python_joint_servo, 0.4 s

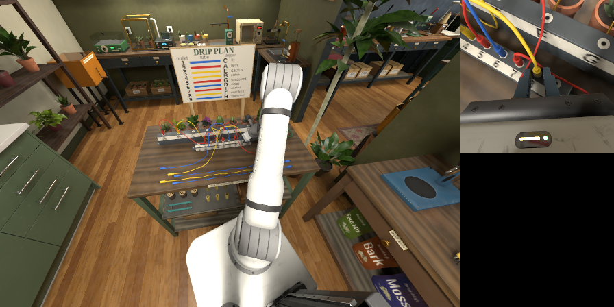R joints 38 42 109 87 32 -133, 599 -267 52, 62 19 -77, 29 -96 0, 20. Torso joints 551. Base. Head -26 49. Camera -6 115 719, 59 -29 -75, -45 -90 0
arm.servo_j([0.655, 0.739, 1.908, 1.510, 0.551, -2.316])
arm.gripper.move(0.020)
torso.move(0.551)
base.move(0.000, 0.000, 0.000)
head.move(-0.461, 0.855)

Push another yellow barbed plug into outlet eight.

arm.servo_j([0.667, 0.577, 1.929, 1.079, 0.527, -1.985])
